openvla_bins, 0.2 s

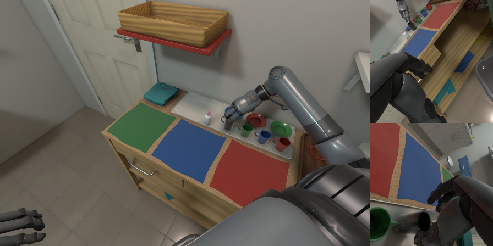R 221 -31 704, -21 36 91, -89 32 -33, 53, tips 20 10 124, 27 83 125, 6 75 117, -14 42 56. L -370 266 326, 0 66 75, -79 46 -41, 96, tips 17 13 122, 29 -106 123, 6 -107 125, -18 -107 121. Base. Head -28 48. Camera 603, 0 -67 -74

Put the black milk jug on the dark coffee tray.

123 123 133 128 127 119 141 128 128 128 128 128 128 128 129 129 128 128 128 128 128 128 128 128 128 255 128 128 128 128 128 128 128 128 128 128 128 128 128 128 128 128 128
